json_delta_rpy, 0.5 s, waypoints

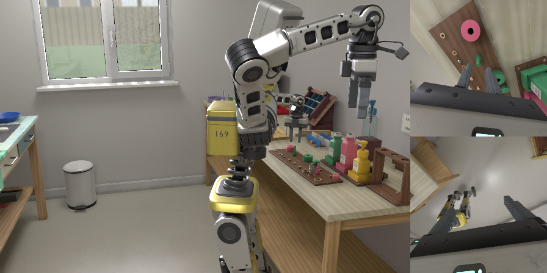R 302 -354 1331, 0 0 -100, 0 -100 0, 110. L 214 628 948, 0 0 -100, 97 -25 0, 30. Base. Camera 105 -1325 1534, -18 94 -28, 98 18 -1

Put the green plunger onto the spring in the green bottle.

{"right": {"position": {"x": 0.0, "y": 0.1, "z": 0.0}}, "left": {"position": {"x": 0.6, "y": -0.1, "z": -36.4}, "rotation": {"roll": 0.1, "pitch": 0.0, "yaw": 0.0}}}
